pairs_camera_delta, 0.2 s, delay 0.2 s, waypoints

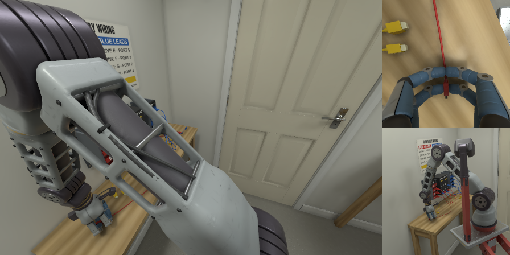R -337 365 533, 11 81 58, 63 40 -67, 0, tips 19 -8 130, 18 5 130, -18 10 131, -18 -11 131. Base. Camera 1414, 0 -86 -51

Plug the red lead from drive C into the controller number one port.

position x=-2 y=+4 z=+2 rotation rx=-0.2 ry=-0.1 rz=+0.7 thumb thumb_x=+0 thumb_y=+2 thumb_z=-1 index index_x=+0 index_y=-3 index_z=-2 middle middle_x=+0 middle_y=-4 middle_z=-2 ring ring_x=+0 ring_y=+4 ring_z=-2 | base forward=+0 left=+0 turn_left=+0.0
